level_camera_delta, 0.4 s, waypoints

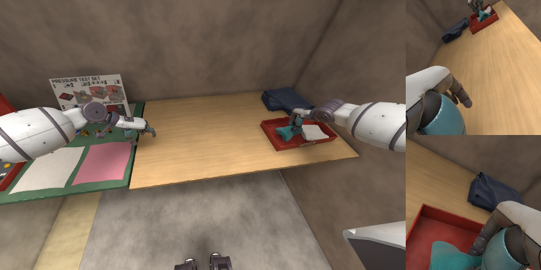R 535 614 577, -1 100 0, 11 0 99, 3, tips 13 38 152, 25 67 155, 9 56 78. L -311 578 456, 4 100 3, -89 5 -45, 54, tips 22 -8 154, 21 -109 155, 9 -54 93. Base. Camera 700, 0 77 64, 100 0 0

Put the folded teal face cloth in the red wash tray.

R499508507500505499497t509516496i502487495m500499500 L500500500500500500501t500500500i500500500m500499499 B500500500
